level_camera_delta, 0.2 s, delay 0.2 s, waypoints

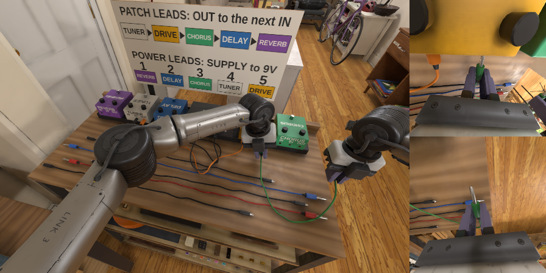R 347 421 253, 0 100 0, 97 0 -24, 13. L 184 465 364, 29 95 -7, 93 -30 -22, 13. Base. Camera 517, 0 73 68, 100 0 0

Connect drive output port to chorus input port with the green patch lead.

R500500500500500500488 L505499518500500500487 B500500500
